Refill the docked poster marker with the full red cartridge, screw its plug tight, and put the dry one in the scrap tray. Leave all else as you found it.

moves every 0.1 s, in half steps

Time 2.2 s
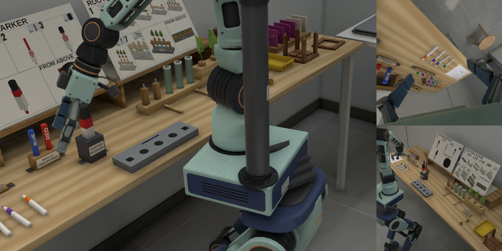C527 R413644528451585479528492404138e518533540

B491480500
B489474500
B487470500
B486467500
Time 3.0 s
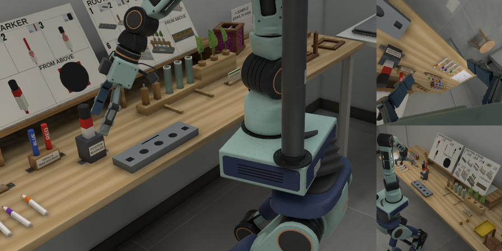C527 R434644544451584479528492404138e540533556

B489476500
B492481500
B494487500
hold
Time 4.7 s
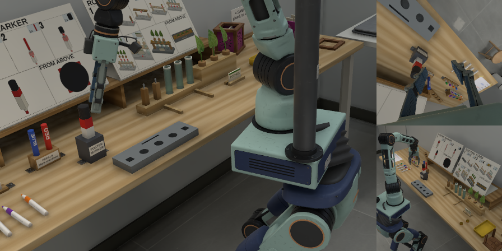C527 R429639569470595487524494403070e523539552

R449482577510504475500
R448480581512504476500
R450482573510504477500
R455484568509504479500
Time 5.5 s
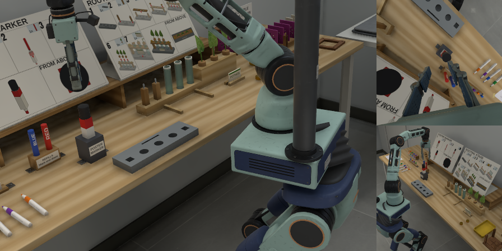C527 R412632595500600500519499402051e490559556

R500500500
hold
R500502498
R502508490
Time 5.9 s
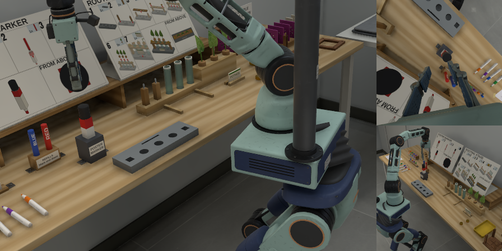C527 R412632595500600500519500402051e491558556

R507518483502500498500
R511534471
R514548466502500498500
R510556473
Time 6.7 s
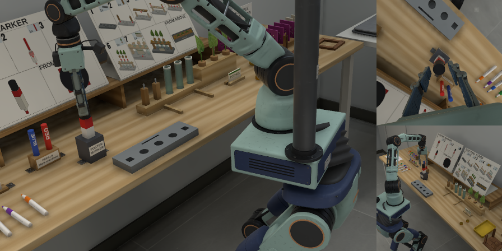C527 R415649588501600502519502402051e491559550

R500514500
R500506500
hold
hold
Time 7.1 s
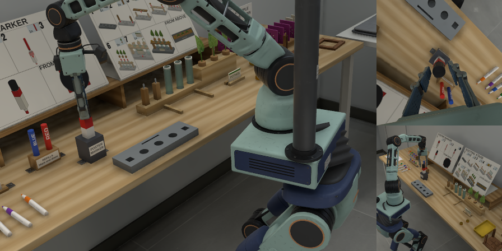C527 R415652588501600502519502402051e491559549

R500500500500500500470
hold
hold
hold
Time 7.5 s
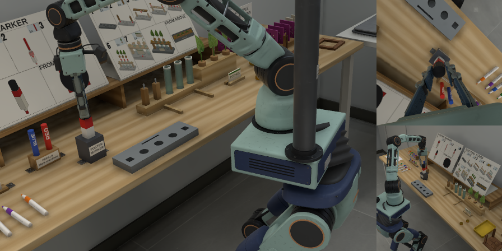C527 R415652588501600502519502402031e491559550

hold
hold
hold
hold
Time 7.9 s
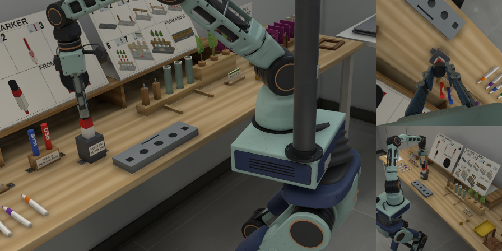C527 R415652588501600502519502402031e491559549

R500498500500454500500
R500498500498408498500e506492515
R500498500498394498500
R500498498498390498500
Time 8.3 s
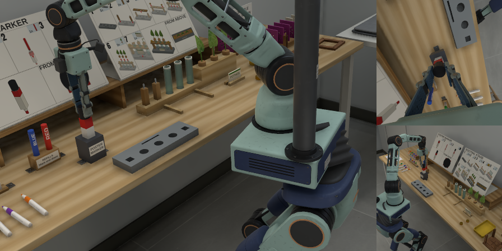C527 R415652588501600503574501433031e492557552

R500498498498390498500
R500498498496394497500
R502498500496394497500
R502498498496392497500
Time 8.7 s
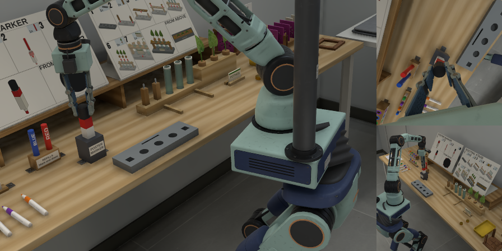C527 R415652588500600503600500508031e494555558

R502498498496392497500
R502498500499392496500
R502498500498394498500
R502498500498392498500
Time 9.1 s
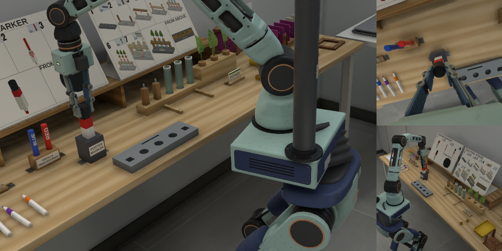C527 R415652588500600502562498578031e495554563

R500498500499390496500
R500498500499392496500
R502500500498394498500
R502500500498392498500
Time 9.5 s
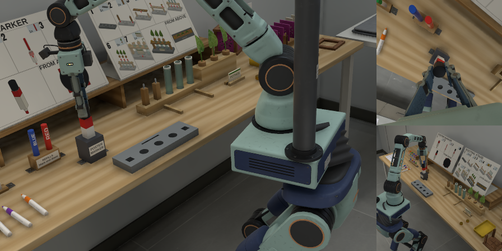C527 R415652588500600502485498599031e496554569

R500498500498390498500e502502514
R500498500498392498500
R500498498500394498500
R500498498500392498500
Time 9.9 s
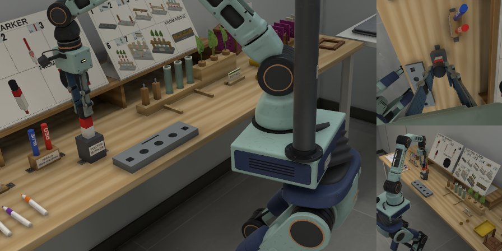C527 R415652588500600502418499557031e497554573

R500498500498390498500
R500498500498392498500
R500498500498392498500
R500498500498392498500
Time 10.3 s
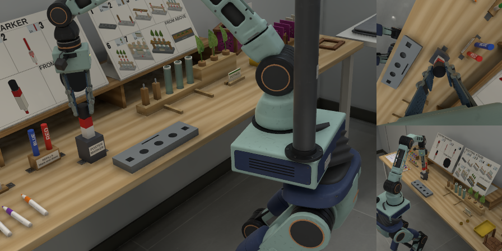C527 R415652588501600502402501478031e498554578

R500498500498394498500
R500500500498392498500
R500500500498392500500
R502498500498400500511
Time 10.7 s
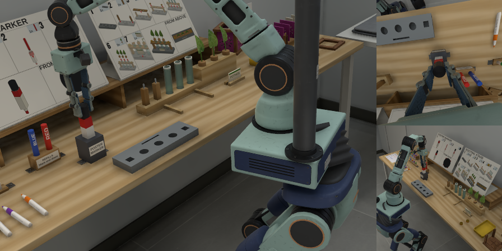C527 R415652588501600502448502415031e499555584

R500498500500438500500
R500500500500476500500
hold
R500502500500508500500
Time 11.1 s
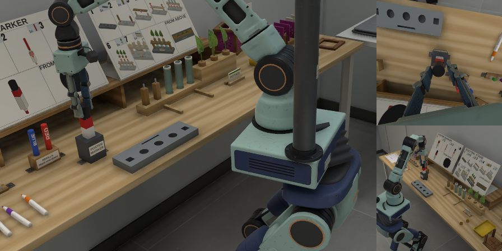C527 R415652588500600502465502406042e499556585

R500500500500548500500
R500500498500588500500
R500500498502608502500
R500500500502610502500
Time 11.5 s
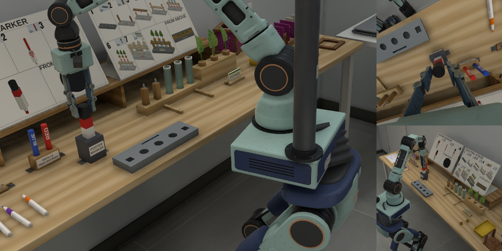C527 R415652588500600502416502447042e499555582

R500500500502610502500
R500500502502610500500
R500500500500610500500
R500500500500610502500
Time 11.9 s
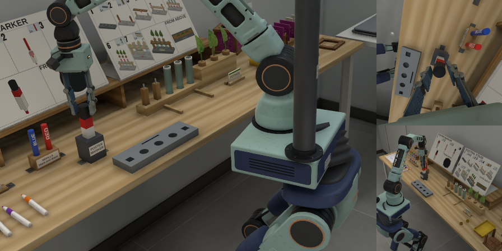C527 R415652588501600502404500528042e498554577

R500500500502608502500
R500500500502608500500
R500500500502610500500
R500500500502608500500e495500471
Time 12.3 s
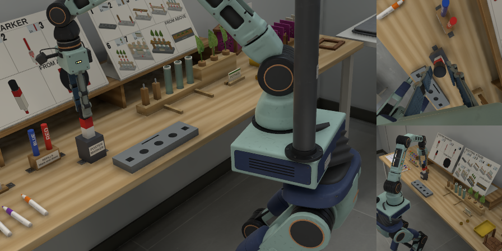C527 R415652588501600502446499584042e497554572

R500500500502610502500
R500500500502610502500
R502500502502608500500
R500500500502610500500
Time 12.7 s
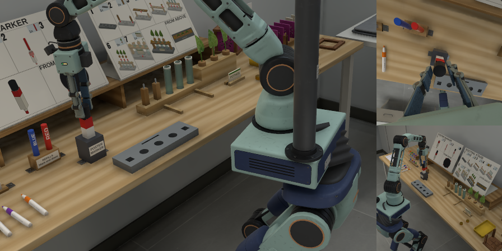C527 R415651588501600502536498593042e496554566

R500502498502610502500
R500502500502612502500
R500500502502610502500
R500500500502608502500
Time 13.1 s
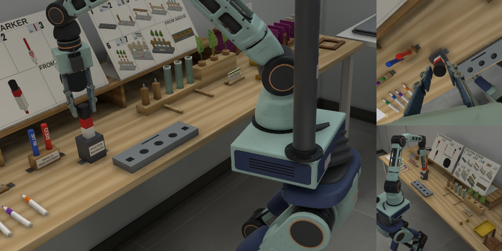C527 R415651588500600502589499546042e495555562

R502500500502612500500
R500500500500602500500
R498502500500564502500
R500500500
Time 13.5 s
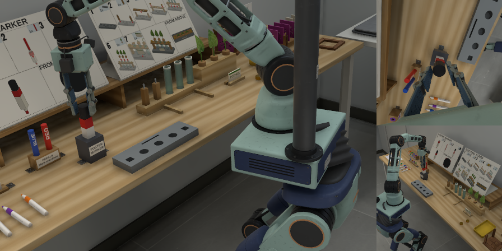C527 R415652588501600502598500478042e493556557

hold
R500500500500500500478
hold
hold
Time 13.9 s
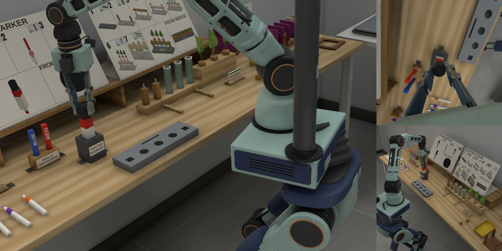C527 R415652588500600502597500477031e493556557

hold
hold
hold
R500500500500492500500
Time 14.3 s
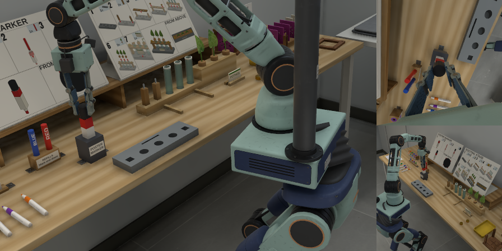C527 R415652588500600502597500478030e493556557

R500500500500454498500e500500502
R500500500500412498500
R500500500498392498500
R500500500498390498500
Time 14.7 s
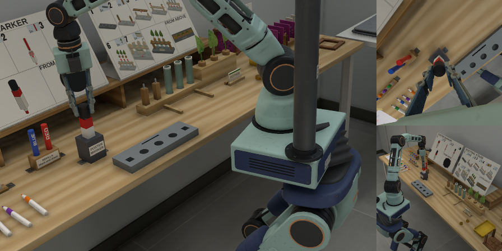C527 R415652588501600502591499541030e494555560

R500500500498390498500
R500500500498388498500
R500500500498388498500
R500498500498390498500
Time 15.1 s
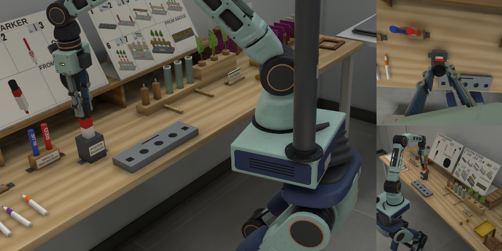C527 R415651588500600503540498591030e496554565

R500498498498390498500
R500498498498392498500
R500500500498390498500
R500500500496388497500
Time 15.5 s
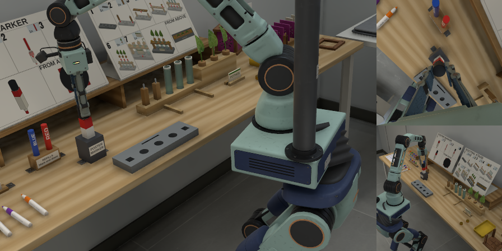C527 R415651588500600502451498587030e497553571

R500498500496390497500
R500498498498388498500
R502498498498390498500e502502514
R502498500498390498500
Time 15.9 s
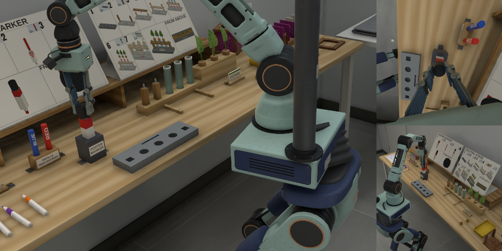C527 R415651588500600502405500531030e498554575

R502498500498390498500
R502500500498392498500
R500500500498392498500
R500500500498390498500
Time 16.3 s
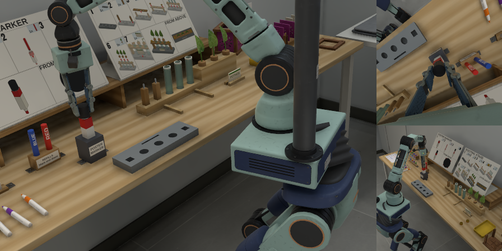C527 R415651588500600502418501442030e499554580

R500498500498390498500
R502498500498398498512
R502498500500436498500
R500500500500476500500
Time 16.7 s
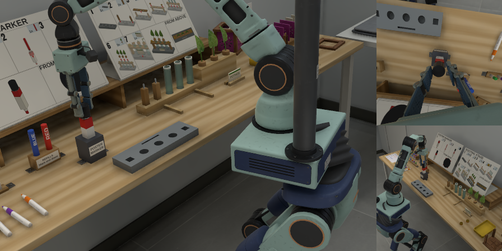C527 R415651588501600502465502406043e499555585

hold
hold
hold
R500500498500546500500
